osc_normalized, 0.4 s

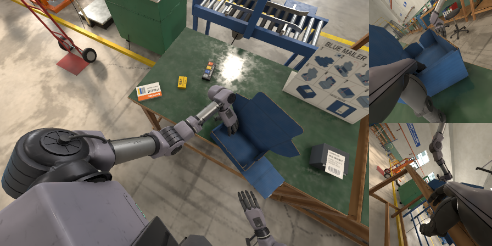R 362 -244 741, 48 57 -66, 5 74 67, 56, tips 15 13 125, 24 84 126, 5 84 125, -14 85 122, -36 85 109. L 548 94 834, 1 -5 -100, 3 100 -4, 96, tips 15 9 122, 26 -106 124, 5 -106 125, -16 -106 122, -40 -102 103. Base. Camera 198 41 1597, 25 27 -93, 73 -68 0

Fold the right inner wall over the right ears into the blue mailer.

[0.295, -0.036, 0.091, -0.001, -0.010, 0.044, -0.25, 0.000, -0.018, 0.000, 0.000, 0.000, 0.000, 0.000, 0.006, 0.000, 0.000, 0.000, 0.000, 0.000, 0.000, 0.000, 0.000, 0.000, 0.000, 0.000, 0.000, 0.000, -0.76, 0.000, 0.000, 0.000, 0.000, 0.000, 0.000, 0.000, 0.000, 0.000, 0.000, 0.000, 0.000, 0.000, 0.000, 0.000, 0.000, 0.000, 0.000]
